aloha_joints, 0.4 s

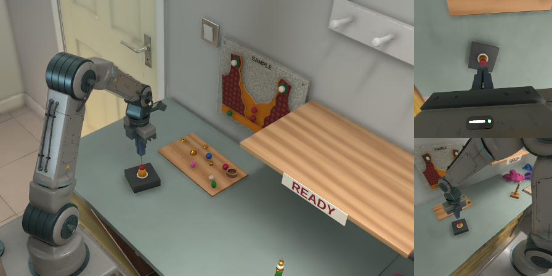R joints -21 18 0 116 -1 46 21, 464 152 996, 1 -1 -100, 1 -100 1, 2. Torso joints 534. Base. Camera -308 -917 2101, 56 55 -62, 73 -68 4
[-0.362, 0.310, 0.003, 2.024, -0.012, 0.802, 0.367, 0.02, 0.534, 0.000, 0.000, 0.000]

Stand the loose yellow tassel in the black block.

[-0.362, 0.328, 0.003, 2.036, -0.013, 0.771, 0.368, 0.00, 0.534, 0.000, 0.000, 0.000]
